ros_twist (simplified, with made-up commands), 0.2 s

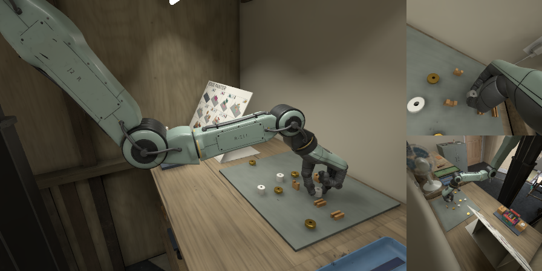R 747 42 861, 0 0 -100, 100 -1 0, 7, tips 19 36 148, 22 71 150, 8 53 82, -13 48 73. Base. Camera 383 -501 1277, 6 93 -37, 99 -9 -7

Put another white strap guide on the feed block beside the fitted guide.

twist: {linear: {x: -0.001, y: 0.002, z: 0.015}, angular: {x: 0.00, y: 0.00, z: 0.00}}
gripper: {position: 0.000}
thumb: {thumb_x: 0.000, thumb_y: 0.000, thumb_z: 0.000}
index: {index_x: 0.000, index_y: 0.000, index_z: 0.000}
middle: {middle_x: 0.000, middle_y: 0.000, middle_z: -0.007}
ring: {ring_x: 0.000, ring_y: 0.003, ring_z: -0.010}
cmd_vel: {linear: {x: 0.000, y: 0.000}, angular: {z: 0.00}}
